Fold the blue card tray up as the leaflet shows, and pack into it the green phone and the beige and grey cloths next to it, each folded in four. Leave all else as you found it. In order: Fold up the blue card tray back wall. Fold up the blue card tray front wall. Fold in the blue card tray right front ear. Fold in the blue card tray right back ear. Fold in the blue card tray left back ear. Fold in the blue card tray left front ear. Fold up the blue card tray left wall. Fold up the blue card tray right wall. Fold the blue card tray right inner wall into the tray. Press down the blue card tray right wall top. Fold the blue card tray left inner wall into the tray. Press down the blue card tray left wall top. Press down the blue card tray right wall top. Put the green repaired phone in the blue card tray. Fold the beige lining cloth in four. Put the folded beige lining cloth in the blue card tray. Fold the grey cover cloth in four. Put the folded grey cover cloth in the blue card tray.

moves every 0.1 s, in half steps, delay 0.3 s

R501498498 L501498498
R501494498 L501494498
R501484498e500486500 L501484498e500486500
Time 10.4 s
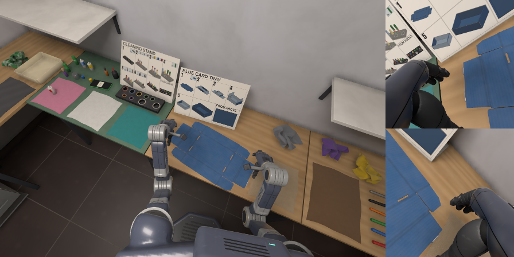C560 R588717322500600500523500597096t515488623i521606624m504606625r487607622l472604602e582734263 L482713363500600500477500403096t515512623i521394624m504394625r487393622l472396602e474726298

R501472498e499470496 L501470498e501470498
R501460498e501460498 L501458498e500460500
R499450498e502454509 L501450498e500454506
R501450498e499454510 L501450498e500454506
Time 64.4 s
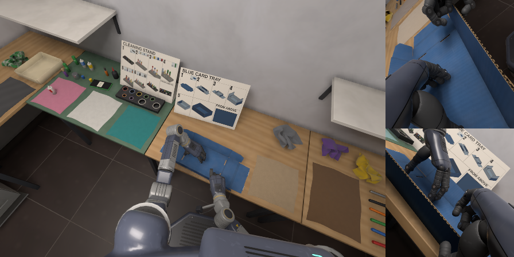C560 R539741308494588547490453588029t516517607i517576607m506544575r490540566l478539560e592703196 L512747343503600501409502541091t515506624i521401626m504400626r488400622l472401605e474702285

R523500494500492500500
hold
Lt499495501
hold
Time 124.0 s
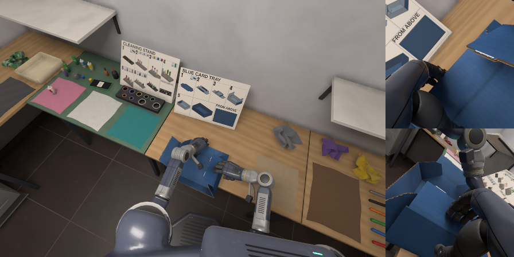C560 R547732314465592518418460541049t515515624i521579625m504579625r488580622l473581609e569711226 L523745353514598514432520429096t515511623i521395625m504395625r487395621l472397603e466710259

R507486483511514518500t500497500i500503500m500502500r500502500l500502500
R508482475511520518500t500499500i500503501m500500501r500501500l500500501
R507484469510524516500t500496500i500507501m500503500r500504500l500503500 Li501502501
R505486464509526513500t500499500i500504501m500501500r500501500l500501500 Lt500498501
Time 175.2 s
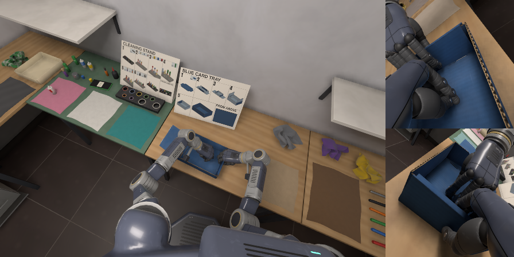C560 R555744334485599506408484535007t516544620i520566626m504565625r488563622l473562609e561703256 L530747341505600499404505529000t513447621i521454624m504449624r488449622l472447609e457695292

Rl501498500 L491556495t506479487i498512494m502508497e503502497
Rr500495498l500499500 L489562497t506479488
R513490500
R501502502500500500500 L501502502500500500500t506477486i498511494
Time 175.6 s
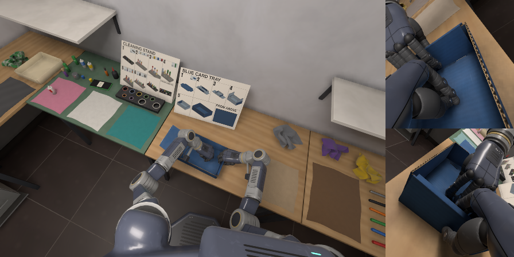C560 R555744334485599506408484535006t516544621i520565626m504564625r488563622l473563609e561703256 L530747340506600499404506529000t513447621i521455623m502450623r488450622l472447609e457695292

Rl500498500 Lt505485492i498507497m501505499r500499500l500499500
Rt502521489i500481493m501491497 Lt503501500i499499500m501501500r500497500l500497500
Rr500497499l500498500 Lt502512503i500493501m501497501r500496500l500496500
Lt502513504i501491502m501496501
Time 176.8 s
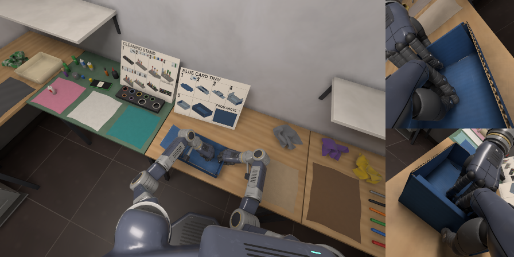C560 R555744334487599505408486537012t516541621i520568626m504567626r487565622l472563610e560703256 L531747341507600499404507528000t513449620i521453622m504449623r488445622l472443609e458695293

R502512499495506490500i500498499r501498499 Li500488505
Li500486505
R504506499499502498500 Li500485506
Ri500498500m500498500 Li500483506
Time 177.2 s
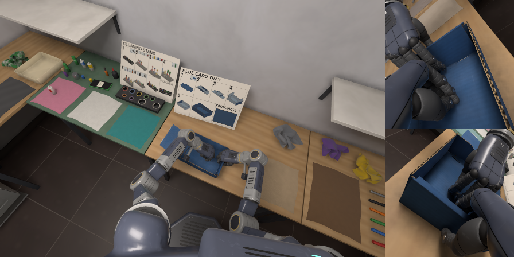C560 R555746334495600503409494541012t516541621i519568626m504567626r487566622l472564609e560703254 L531747341508600499404508528000t513449620i521454622m504449623r488445622l472443609e458695293

Rt499495502i501497499r500499500 Li500481506
Rt500507498i501490498m500495499r500498500l501499500 Li500479506
Rt502520491i501484495m500492497r500497499l501498499 Li499478506
Rt503525488i500482494m500491496r500496499 Li499476506
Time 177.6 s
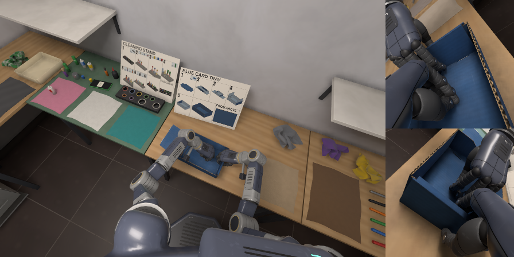C560 R555746334496600502410496543012t516540621i520567625m504567626r488566621l472565609e560704254 L531747341507600499404507528000t513449621i521454623m504449623r488445622l472443609e458695293

Ri500483494m500491496r500496499l500498500 Li499474506
Rl500499500 Li499473506
Ri499484494m500491497 Li498471506
Ri499483494r501497499l500498500 Li498470506
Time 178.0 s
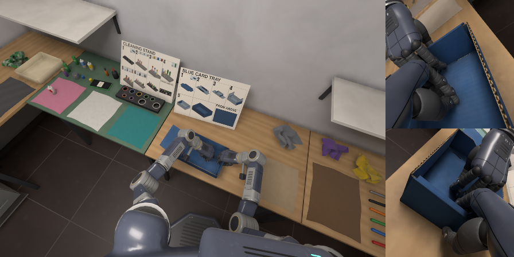C560 R555746334497600502410496543005t516544620i521564625m504564624r487564621l473563609e560704254 L531747341507600499404507528000t513449620i521453623m504448623r488445622l472443609e458695293

Li498469506
R507500498t503521489 Li500479506
R509498497 Li500489505
R511498497m501491497r500497499l501497499 Li501493504
R512496495 Li500491504
R514494494 Li500489504
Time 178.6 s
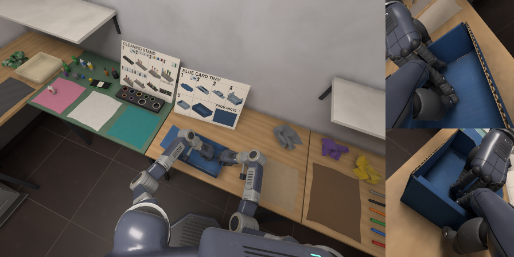C560 R555746333496600502410496542004t516545620i521564625m503563625r488563621l472563609e560704254 L531748341508600499404508529000t513448620i521452622m504448623r488445622l472443609e458695293

R516494494t502519490i499481493m501490496r500496499l501497499 Li500487505
R516492494 Li500486505
R514492494t503520489i499482493l500498500 Li500484505
Li500483505
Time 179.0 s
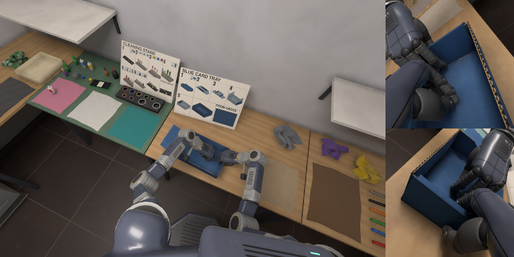C560 R556746333496600502409496542004t516546620i521565625m504564625r488564621l473563609e560704253 L532747341508600499404508528000t513449620i521453622m504448623r488445622l472443609e458695293

R511492497 Li500482505
Li500481506
Rl500497499 Li499480506
Li499479506
Li499477506
Li499476506
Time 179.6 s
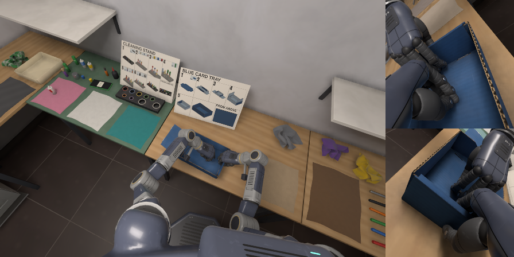C560 R557746332497600502409496542004t517547620i520565625m504565626r487564622l472563609e560704253 L532747341508600498405508529000t513448620i521452623m504447624r488445622l472443609e458695293

Li499475506
R511494499 Li499474505
R509500498 Li499473505
R508506500 Li499472505
R508510500 Li499471505
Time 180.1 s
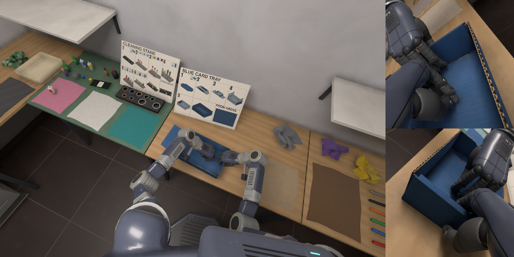C560 R557746332497600502409496542004t517547620i520565625m504565626r487564622l472563609e560704253 L531747341508600498405508529000t513448620i521451624m504447624r488445622l472443609e458695293

R508514500 Li499470505
R506520500 Li499469505
R506522500 Li499469506
R506522500496502499500
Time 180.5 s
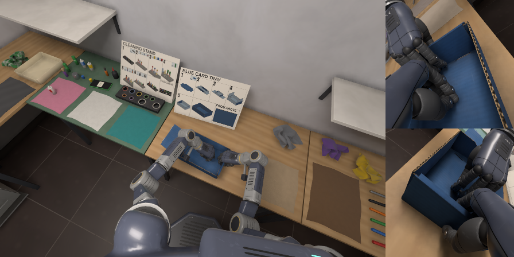C560 R557746333496600503409495542003t517546620i520565625m505564625r487563621l472563609e560704253 L531747341508600499405508529000t513448620i521450623m503446624r488445622l472443609e458695293

hold
hold
Rt501516492i500485495m500492497r500497499l500499500
Rt501512495i500487497m500493498r500498500
Rt501510496i500489497m500494498
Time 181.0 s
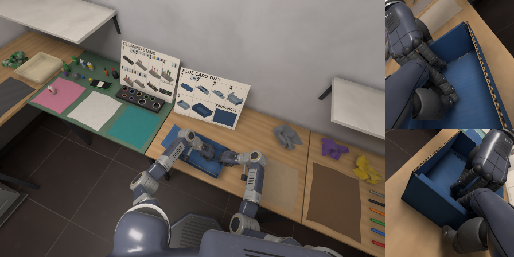C560 R556747333496600503410495542003t517546620i521564625m504563625r487563621l473562609e561704253 L531747341508600499404508528000t513447620i521450623m503446624r488445622l472443609e458695293

Rt500508497 Li500469506
Rt500507497i500490497m500495498
Rt500507498i500491498m500496499
Ri500492498
Rt500506498
Ri499493498
Li500468505
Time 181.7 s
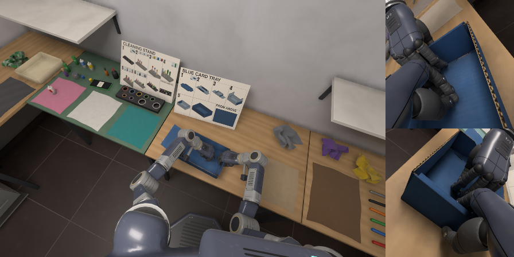C560 R556747333495600502410495543005t517544621i521564625m504563625r487563621l472562609e561704253 L531747341508600499404508528000t513448620i521450624m503446624r488445622l472443609e458695293

L497538497
L497524497
Rm500497499 L499506496500500506500i500468506
Rt500505498m500496499 L503482490498498506500i500487504e490496499
L505460485499492502500i500497501e485498493
L502448486501480498500i500517496
L500450485499472496500i500511497
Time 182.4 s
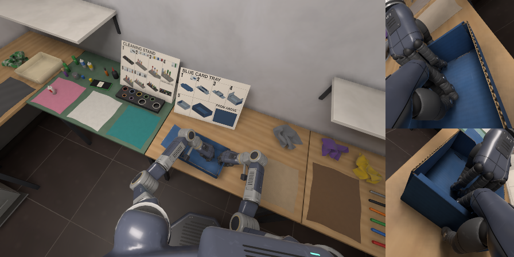C560 R556747333495600502410495542005t517543622i521563624m504563624r487562621l473562609e560704253 L531746341506600499404506528000t515451622i521434628m504446625r488445622l472443609e458695293

L498458485500468494500i500505499
L498464485500466494500
L499472483499466496500
L499478481499466496500
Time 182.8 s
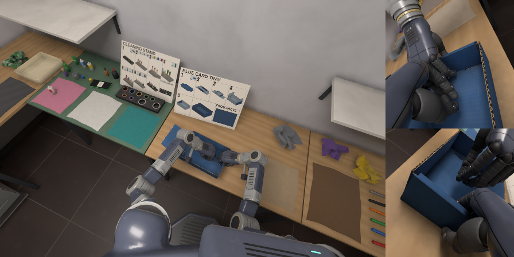C560 R557747333495600502410495543005t517543622i521563624m504562624r487562621l473561609e561704253 L531735338509600500401509509000t515460625i521445625m504445625r488445622l472443609e453698285

L502482480501466496500
L503484476501466496500
L507488471501466496500e525526432
L514490469501466498500e536524429
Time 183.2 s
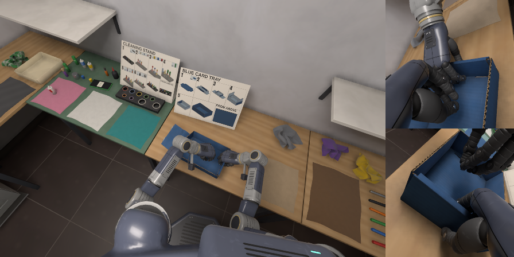C560 R557747333495600502410495543005t517543622i521563624m504562624r487562621l472561609e561704253 L531730334512599503402513482000t515460625i521446625m504445625r488445622l472443609e454704273

L522490467501466498500e554522424
L528492462502466499500e569518416
L532494464502466499500e582510410
L533496468501466498500e588498408
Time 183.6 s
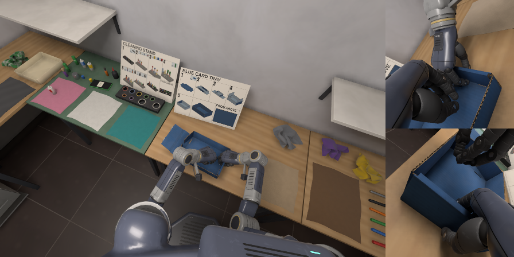C560 R556747333495600502410495543005t517543622i521563624m504562624r487562621l472561609e561704253 L533727327514599507411516457000t515460625i521446625m504445625r488445622l472443609e463710256

L533506472500468500500e579486417
L530512478501472502500
L526514483501480502500
L521514487500486500500
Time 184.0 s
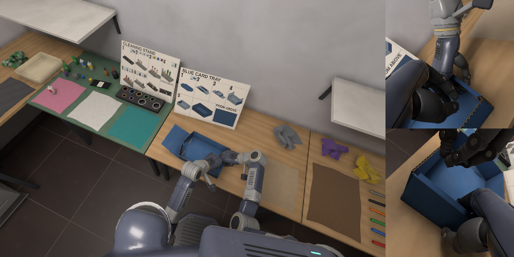C560 R557747333495600502410495543005t517543622i521563624m504562624r487562621l472561609e560704253 L539726321514599510423517438000t515460625i521446625m504445625r488445622l472443609e477711241

L511508493
hold
hold
hold
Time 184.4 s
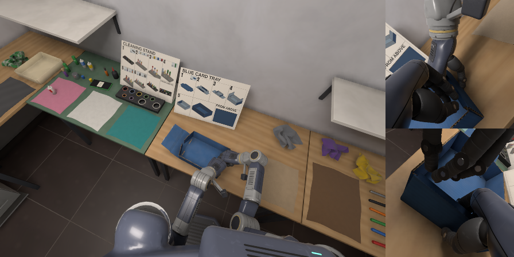C560 R557747333495600502410495543005t517543622i521563624m504562624r487562621l472561609e560704253 L544729318512599512433517428000t515460625i521446625m504445625r488445622l472443609e488707229

hold
L500502500
L500504500
L500502500
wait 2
L499502502
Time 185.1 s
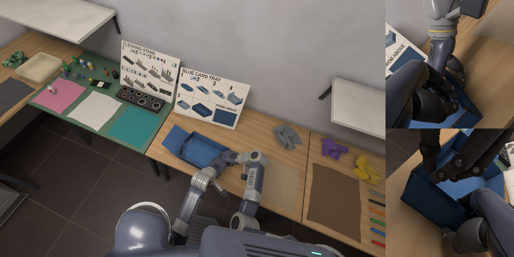C560 R557747333495600502410495543005t517543622i521563624m504562624r487562621l473561609e561704253 L544729318511599512433517428000t515460625i521446625m504445625r488445622l472443609e487707228

hold
L500506500
L501510498
L502512499
L504512499
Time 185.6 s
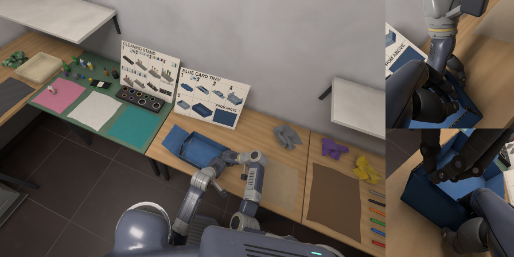C560 R557747333495600502410495543005t517543622i521563624m504562624r487562621l473561609e561704253 L544729318511599512433517428000t515460625i521446625m504445625r488445622l472443609e487707228

L502516499
L501522498
L501526498i500498501
L501530498
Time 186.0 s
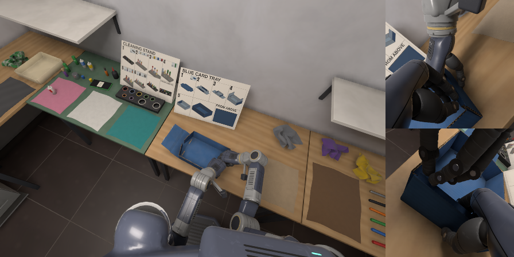C560 R557747333495600502410495543005t517543622i521563624m504562624r487562621l472561609e561704253 L544730318512598513433518428000t515460625i521447625m504445625r488445622l472443609e488707228

L501530498i501497501
L499530498496500505500i501496502
Li501495502
hold
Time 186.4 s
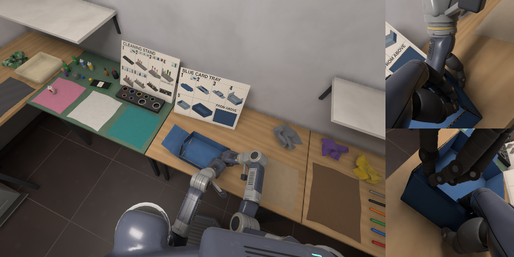C560 R557747333495600502410495543005t516543622i521563624m504562624r487562621l472561609e561704253 L544731318513598514433520428000t515461625i520448624m504445625r488445622l472443609e488706227

Li501495502
hold
Li501494502
L501534498
L501536498i501493502
L501538498
L500542500
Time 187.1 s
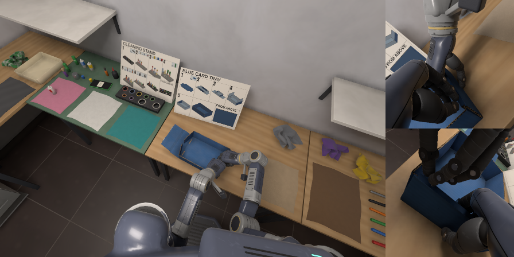C560 R557747333495600502410495543005t516543622i521563624m504562624r487562621l472561609e561704253 L544731318514598515434520428000t515461625i521448625m504445625r488445622l472443609e488706226

L500544500i500492502
L498546499
Li501491503
Ri500494499 Li501491504
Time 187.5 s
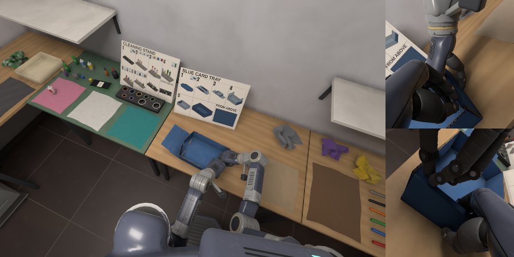C560 R557747333495600502410495543005t516543622i520563624m504562624r487562621l472561609e561704253 L544731319514598516434521428000t515461625i521448624m504445625r488445622l472443609e488706226

Li501491504
Li501490504
hold
Li501489504
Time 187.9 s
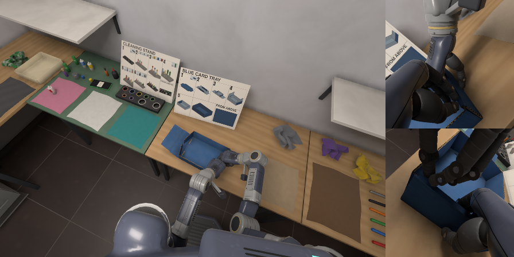C560 R557747333495600502410495543005t516543622i520563624m504562625r487562621l472562609e561704253 L544731318514598516434521428000t515461625i521448624m504445625r488445622l472443609e488706226

L498544499
Rt501506498 L498528499i501488503
L498510499e502502507
L500492500i501489502e503504511
Rt501507497 L500476500e498504514
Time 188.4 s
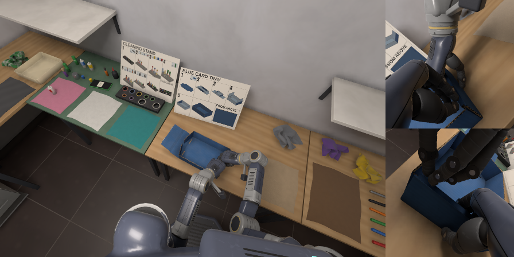C560 R557747333495600502410495543005t516543622i520563624m504562625r487562621l472562609e561704253 L544731318514598515434520428000t515461625i521446626m504445625r488445622l472443609e488706226

Rt500507498 L498478499i500504499
Li499509498
Li499509498
hold
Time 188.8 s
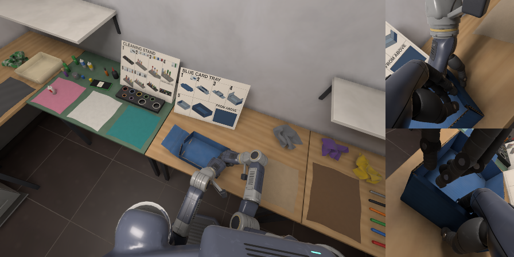C560 R557747333495600502410495543005t517543622i521562624m504562624r487562621l473561609e560704253 L543728318511599513433517428005t515461625i522436628m504445625r488445622l472443609e488707228

L500500500t500496500i500506499m500504500r500504500l500504500
L491494503500502500500t501494498i500504498m500501499
L476488510t501490497i500506498m500502499
L457484518500504500500t501495497i500502498m500499499r500499500l501500500
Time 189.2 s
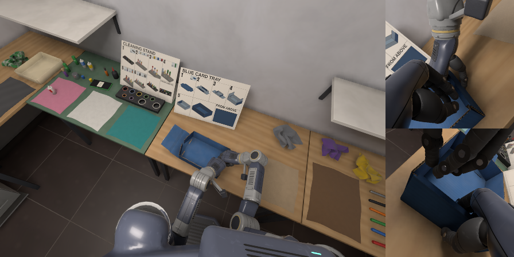C560 R557747333495600502410495543005t517543622i521563624m504562624r487562621l473561609e561704253 L543727318511599513433517428000t515460625i521445626m504445625r488446622l472443609e488707228

L441482524500508500500t500502500i500499500m500497501r500496500l500496500
L429486533500512500500t500506501i500496500m500496501r500494500l500495500
L423492540500514500500t500507501m500496501r500494500l500494500
L422496545500516500500i500497500
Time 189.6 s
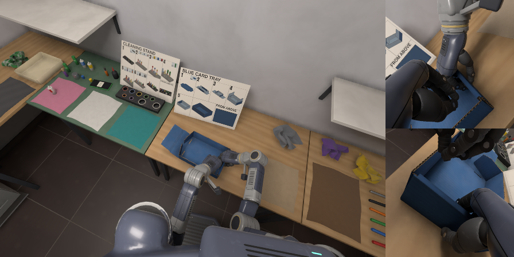C560 R557747333495600502410495543005t517543622i521563624m504562624r487562621l472561609e561704253 L536724321512599513431517430000t515457623i521447625m504447624r488448622l472446609e486708231

L422496552500518500500i500498500
L421496555500516500500m500499500
L418496557501516498500e416492571
L420496557501516498500e415482568
